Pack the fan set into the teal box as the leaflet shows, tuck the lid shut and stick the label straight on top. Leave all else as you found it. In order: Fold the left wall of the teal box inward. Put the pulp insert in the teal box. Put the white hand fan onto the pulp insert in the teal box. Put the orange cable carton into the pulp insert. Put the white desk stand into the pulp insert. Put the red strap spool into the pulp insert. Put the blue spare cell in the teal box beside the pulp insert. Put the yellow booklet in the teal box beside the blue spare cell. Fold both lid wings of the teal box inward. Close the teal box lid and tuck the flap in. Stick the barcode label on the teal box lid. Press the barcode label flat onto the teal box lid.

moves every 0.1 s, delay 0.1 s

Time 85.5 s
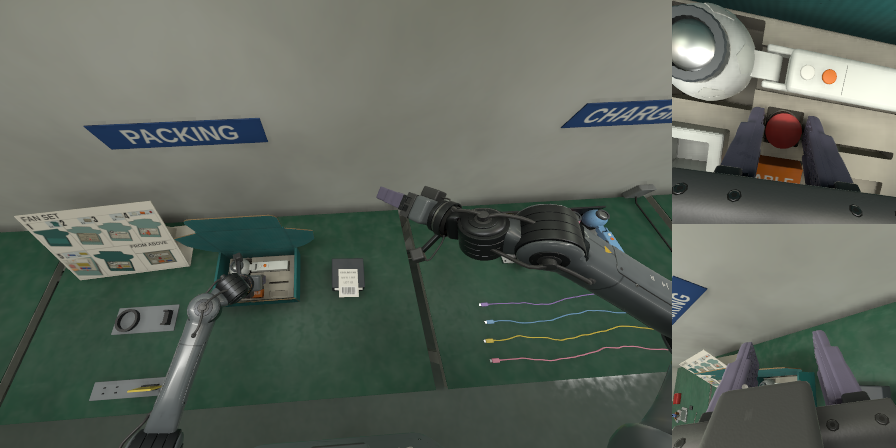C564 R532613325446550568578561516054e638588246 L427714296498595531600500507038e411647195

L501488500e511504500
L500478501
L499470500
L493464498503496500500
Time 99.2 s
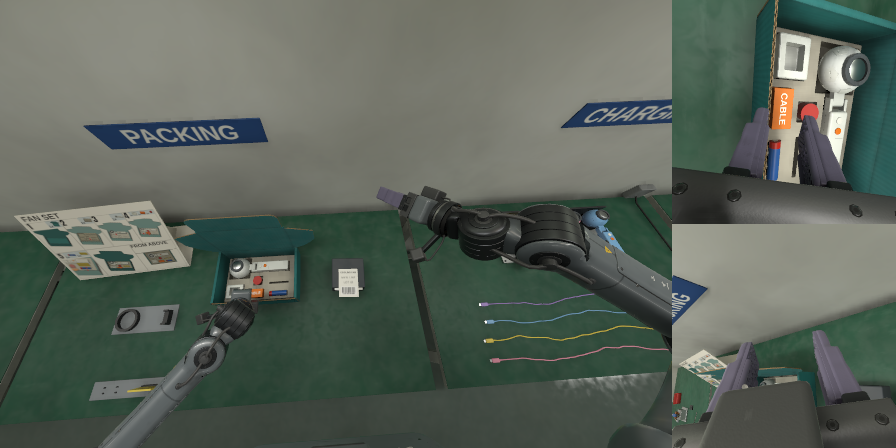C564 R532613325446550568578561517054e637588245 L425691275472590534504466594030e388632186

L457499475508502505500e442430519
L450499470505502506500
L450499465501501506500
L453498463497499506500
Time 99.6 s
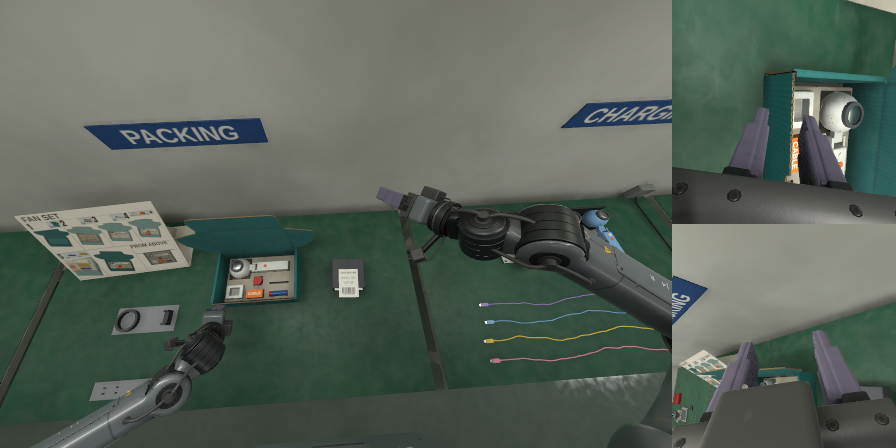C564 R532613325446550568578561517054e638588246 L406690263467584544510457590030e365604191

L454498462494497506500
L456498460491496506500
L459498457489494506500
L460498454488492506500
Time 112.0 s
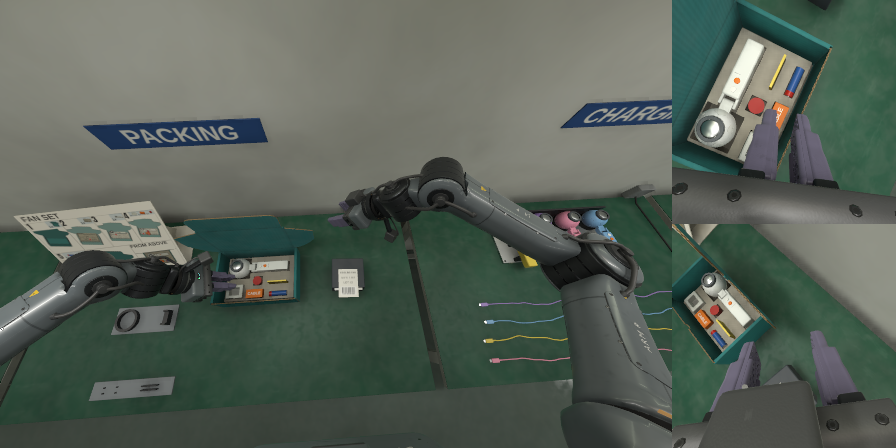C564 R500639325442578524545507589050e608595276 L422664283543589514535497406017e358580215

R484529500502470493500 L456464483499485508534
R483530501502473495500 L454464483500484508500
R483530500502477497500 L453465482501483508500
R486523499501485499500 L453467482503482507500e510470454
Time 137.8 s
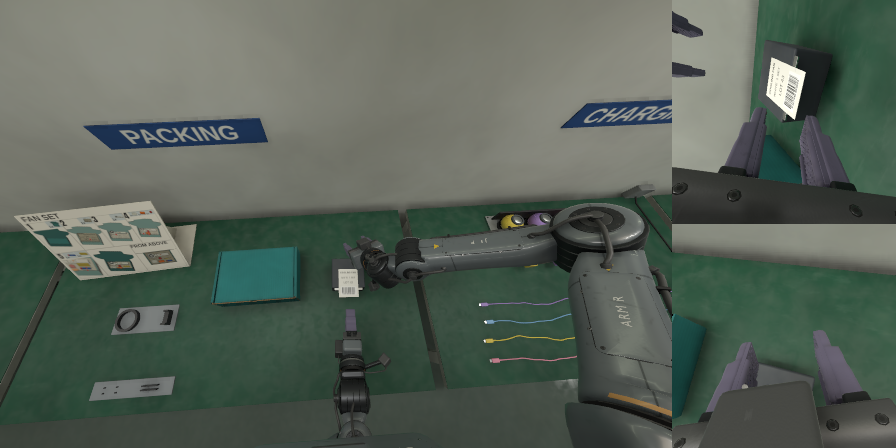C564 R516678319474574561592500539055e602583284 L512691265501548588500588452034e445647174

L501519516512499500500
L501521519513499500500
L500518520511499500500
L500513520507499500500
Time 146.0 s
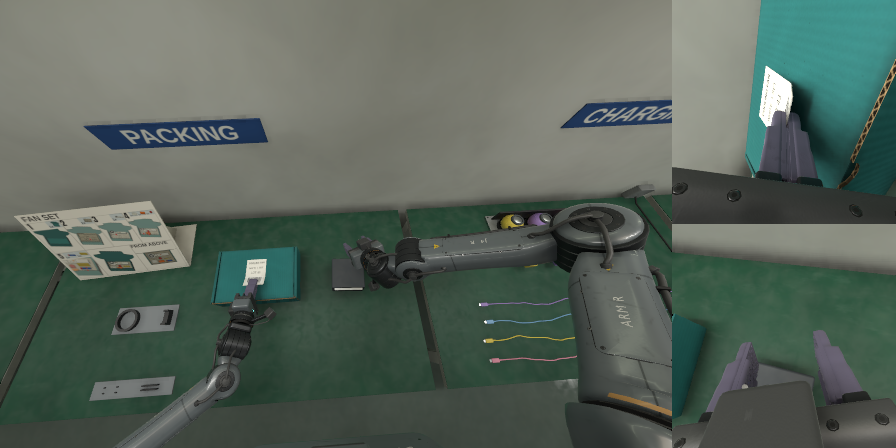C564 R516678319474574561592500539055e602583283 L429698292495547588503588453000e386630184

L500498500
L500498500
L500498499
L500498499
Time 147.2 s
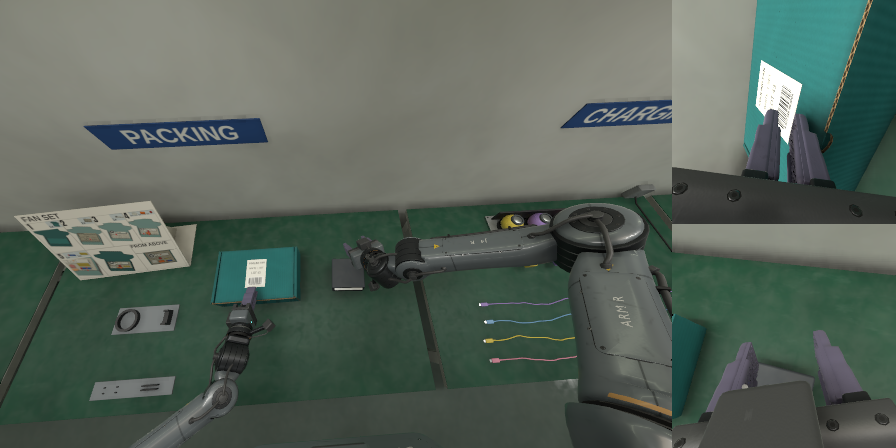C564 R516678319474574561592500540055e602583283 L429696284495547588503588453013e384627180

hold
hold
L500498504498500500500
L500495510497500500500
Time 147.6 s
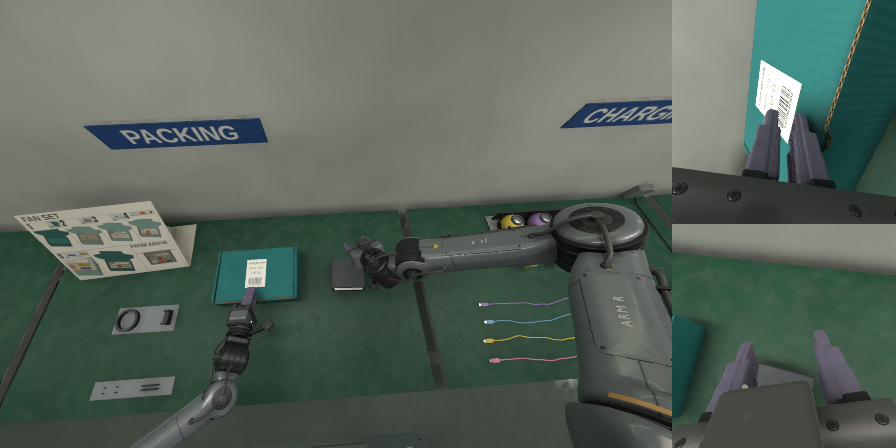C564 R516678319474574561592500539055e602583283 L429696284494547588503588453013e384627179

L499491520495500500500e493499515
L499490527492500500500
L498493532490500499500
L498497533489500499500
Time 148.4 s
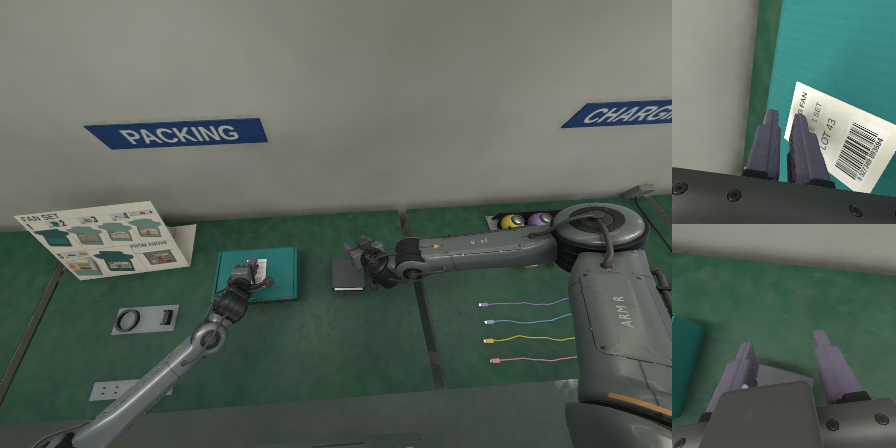C564 R516678319474574561592500539055e602582283 L428694309495568573504573432013e382629196

L499509510496501500500e505504510
L501510502e504503503
L501508492
L501505485
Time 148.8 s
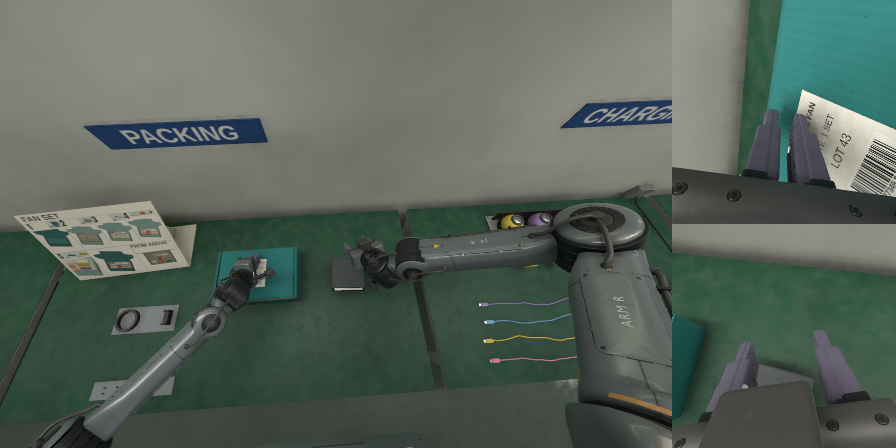C564 R516678319474574561592500539055e602582283 L428697312495572570504570429013e384630202

L501504478499500500500
L502504474
L502504473
L503504473
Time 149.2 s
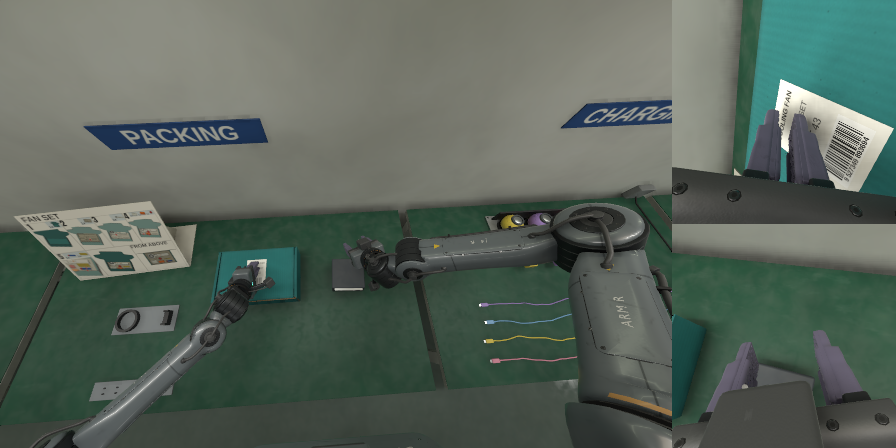C564 R516678319474574561592500540055e602583283 L428697305495571570505570429012e382629197

L502504473e493492490
L502504474
L502503478
L502503482
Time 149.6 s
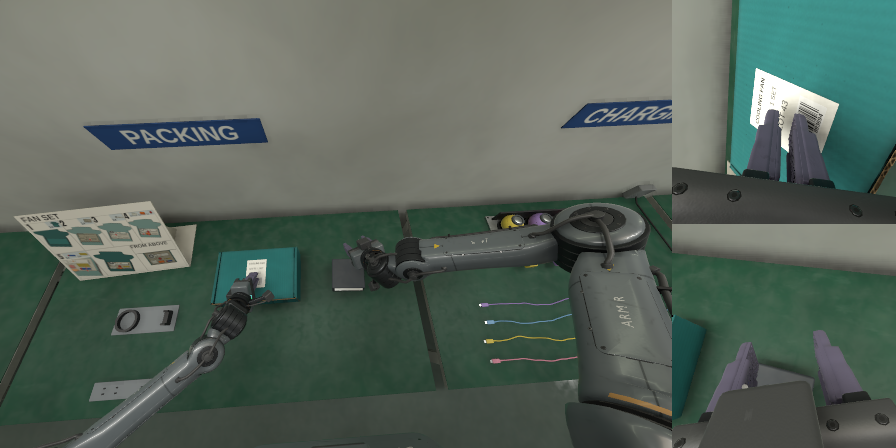C564 R516678319474574561592500540055e602582283 L429698295495571570505570429013e379625192

L502503488
hold
hold
hold
L501497496
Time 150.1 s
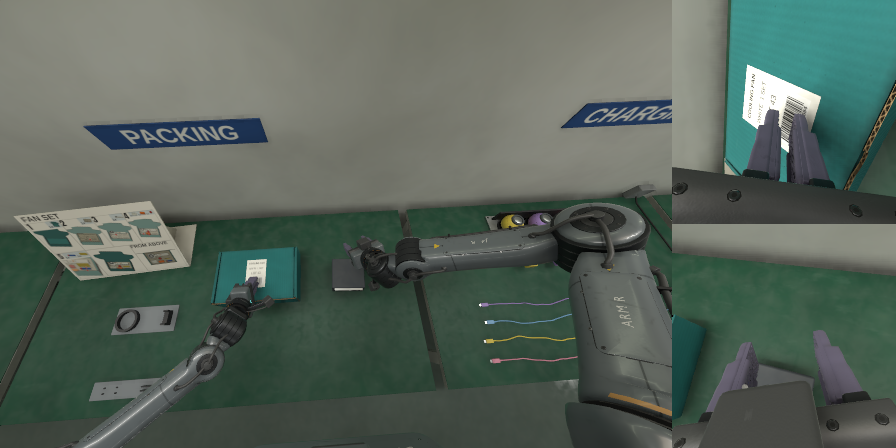C564 R516678319474574561592500539055e602582283 L429698292495571570504570429013e379624190

L501489495499500500540
L500476493499500500540
L501466488500500500540
L501460482500500500540e482474496
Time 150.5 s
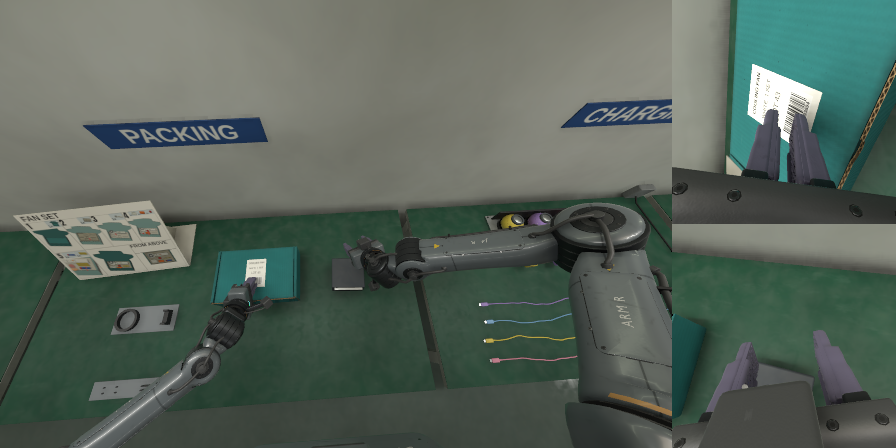C564 R516678319474574561592500540055e602582283 L429692290495572569504569428013e376621189

L502459479500500500540e480471498
L501460480500500500540e483473498
L501465482500500500540
L501475488500500500540
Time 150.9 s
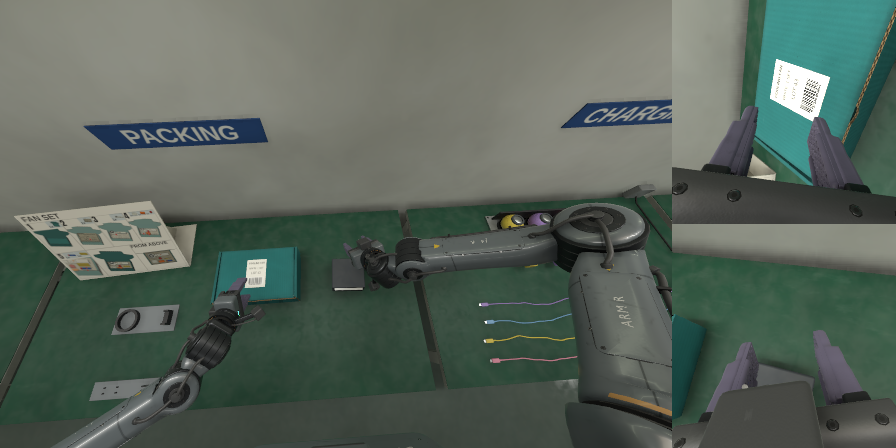C564 R516678319474574561592500540055e602582283 L430674281496572569504569428054e368609188

L500485493
L500493497
hold
hold
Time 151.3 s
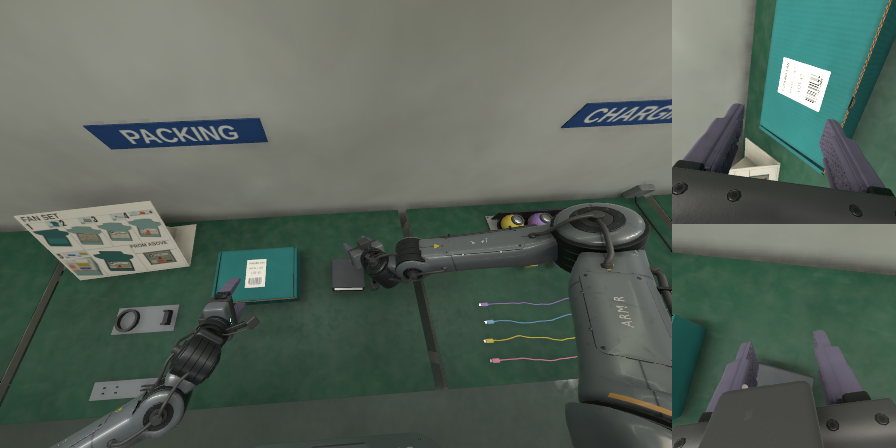C564 R516678319474574561592500540055e602582283 L430666278496572569504569428080e365604187

hold
hold
hold
hold
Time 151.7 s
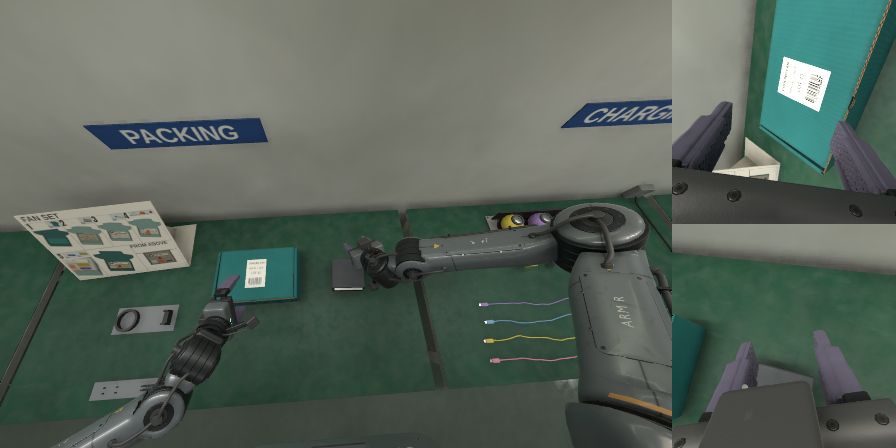C564 R516678319474574561592500539055e602582283 L430667278496572569504569428094e365604187

hold
hold
hold
hold
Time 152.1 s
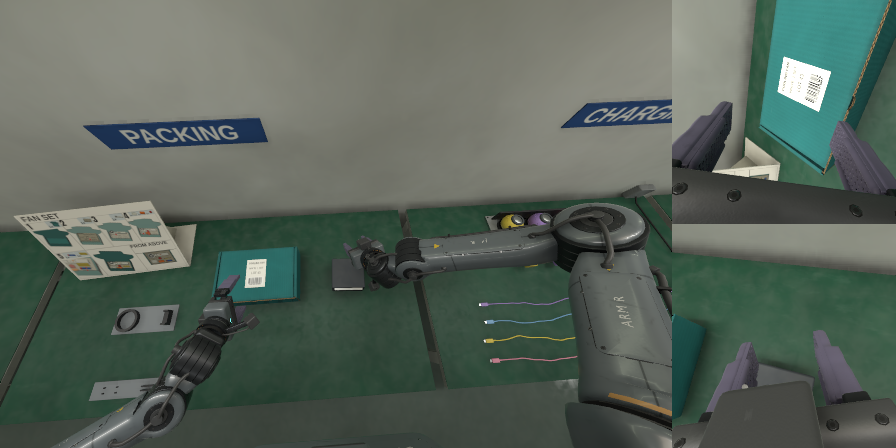C564 R516678319474574561592500539055e602582283 L430667278496572569504569428094e366604187

done
